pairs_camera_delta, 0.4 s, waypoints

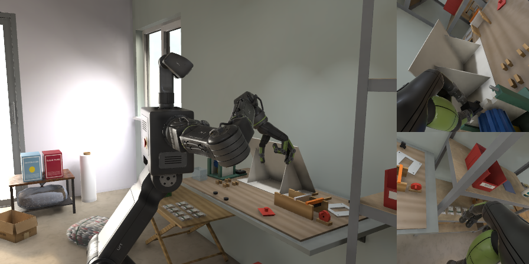R 265 96 1160, 0 99 14, 100 0 -5, 67, tips 15 6 124, 24 87 125, 6 87 125, -10 40 66, -21 39 60. L 165 131 2042, 41 90 16, -62 15 77, 0, tips 16 -37 124, 16 -58 126, 6 -45 63, -10 -43 56, -22 -42 51. Base. Camera 571, 0 -99 -14

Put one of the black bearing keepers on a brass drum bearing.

R: position x=+0 y=+0 z=+0 rotation rx=+0.0 ry=+0.0 rz=+0.0 grip=-1 thumb thumb_x=+0 thumb_y=+0 thumb_z=+0 index index_x=+0 index_y=+0 index_z=+0 middle middle_x=+0 middle_y=+0 middle_z=+0 ring ring_x=+0 ring_y=+0 ring_z=-1 little little_x=+0 little_y=+0 little_z=-1 | L: position x=+2 y=+2 z=+3 rotation rx=-4.3 ry=+0.8 rz=+4.9 thumb thumb_x=+1 thumb_y=-11 thumb_z=-4 index index_x=+1 index_y=+11 index_z=-4 ring ring_x=+0 ring_y=+0 ring_z=+0 little little_x=+0 little_y=+0 little_z=+0
